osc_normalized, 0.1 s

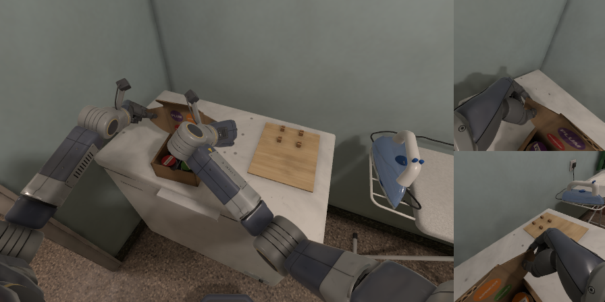R 618 28 181, 71 22 -67, 25 -97 -5, 5, tips 15 33 125, 15 61 126, 6 43 74, -10 40 66, -21 40 59. L 686 265 182, 49 -57 -67, -73 -68 5, 3, tips 15 -35 125, 15 -62 125, 6 -44 74, -10 -40 66, -21 -39 59. Base. Head 0 49. Camera 112 2 658, 65 0 -76, 0 -100 0

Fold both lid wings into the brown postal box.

[-0.025, 0.011, -0.004, 0.000, 0.000, 0.000, 1.00, 0.001, 0.028, -0.014, 0.001, -0.028, -0.014, 0.000, 0.000, 0.000, 0.000, 0.000, 0.000, 0.006, 0.000, -0.006, -0.027, -0.002, -0.002, 0.008, -0.007, 0.005, 1.00, 0.001, -0.032, -0.015, 0.001, 0.025, -0.010, 0.000, 0.000, 0.000, 0.000, 0.000, 0.000, 0.000, 0.000, 0.000, 0.000, 0.000, 0.000, 0.000, 0.000]
